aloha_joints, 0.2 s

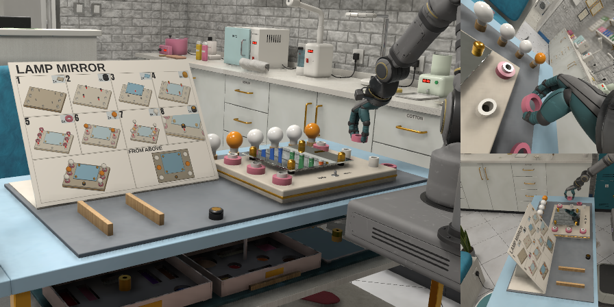R joints 51 17 29 118 -24 10 16, 484 -166 927, 0 0 -100, 94 -33 0, 33, tips 13 15 104, 20 61 105, 5 61 105. Torso joints 537. Base. Camera -549 951 1234, 80 -55 -24, -56 -83 4
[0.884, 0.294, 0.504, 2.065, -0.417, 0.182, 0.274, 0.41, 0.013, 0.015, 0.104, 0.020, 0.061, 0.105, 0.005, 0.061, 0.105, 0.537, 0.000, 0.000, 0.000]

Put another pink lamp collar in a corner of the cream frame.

[1.598, 0.239, 1.183, 2.146, 0.071, 0.306, -0.475, 0.22, 0.014, 0.034, 0.100, 0.019, 0.052, 0.103, 0.005, 0.051, 0.102, 0.537, 0.000, 0.000, 0.000]
